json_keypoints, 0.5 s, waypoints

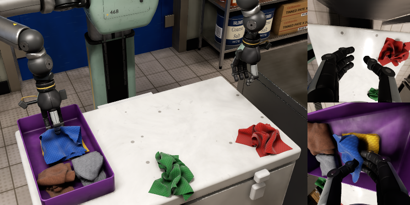R 462 -403 923, 30 0 -95, -95 0 -30, 2, tips 0 -7 142, 23 8 145, 0 13 146, -23 10 145. L 561 289 992, -1 1 -100, 100 -1 -1, 23, tips 0 21 145, 23 -19 146, 0 -19 146, -23 -20 147. Base. Camera 1491 -527 1780, -72 34 -60, 43 90 0
{"right": {"points": [426.6, -403.6, 1037.4, 473.0, -403.3, 926.1, 451.8, -403.3, 919.5], "thumb": [0.0, -7.2, 142.2], "index": [23.0, 7.8, 145.1], "middle": [0.0, 12.7, 146.3], "ring": [-23.0, 9.7, 144.9]}, "left": {"points": [562.0, 287.6, 1111.8, 582.8, 289.0, 991.7, 540.0, 289.4, 992.0], "thumb": [0.0, 21.0, 145.2], "index": [23.0, -19.2, 146.4], "middle": [0.0, -19.5, 146.5], "ring": [-23.0, -19.5, 146.6]}, "base": [0.0, 0.0, 0.000]}

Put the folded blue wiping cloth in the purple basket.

{"right": {"points": [396.7, -403.2, 1018.2, 447.6, -402.3, 909.1, 428.9, -402.3, 902.2], "thumb": [0.0, -3.3, 140.2], "index": [23.0, 7.8, 144.4], "middle": [0.0, 6.9, 144.4], "ring": [-23.0, 9.0, 145.2]}, "left": {"points": [562.3, 287.8, 1111.7, 583.2, 289.1, 991.6, 540.1, 289.5, 991.8], "thumb": [0.0, 20.8, 145.4], "index": [23.0, -19.9, 146.3], "middle": [0.0, -19.6, 146.4], "ring": [-23.0, -20.3, 146.5]}, "base": [0.1, 0.0, 0.000]}
